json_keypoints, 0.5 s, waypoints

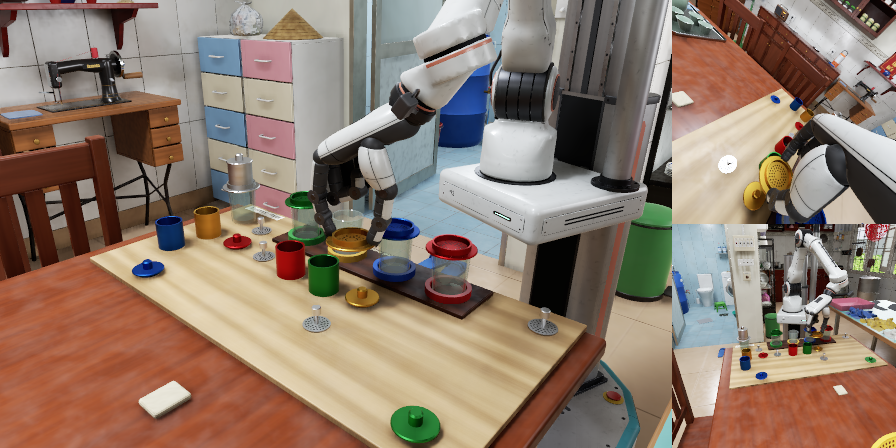R 562 187 879, 0 1 -100, 55 -84 -1, 33, tips 21 29 176, 21 104 178, 9 64 89, -14 61 79, -31 59 72. Camera 902 832 1189, -41 -83 -38, -90 44 -1
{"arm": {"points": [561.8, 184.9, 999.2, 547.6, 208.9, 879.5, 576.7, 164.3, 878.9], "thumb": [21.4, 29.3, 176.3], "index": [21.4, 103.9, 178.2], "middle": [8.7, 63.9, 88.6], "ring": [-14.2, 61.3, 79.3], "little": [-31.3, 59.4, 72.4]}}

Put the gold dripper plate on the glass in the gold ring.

{"arm": {"points": [514.6, 88.1, 1021.1, 504.8, 104.4, 901.1, 525.6, 72.3, 901.2], "thumb": [22.3, 38.7, 175.3], "index": [22.4, 94.6, 176.9], "middle": [8.7, 63.1, 89.1], "ring": [-14.4, 61.7, 79.0], "little": [-30.7, 59.3, 72.4]}}
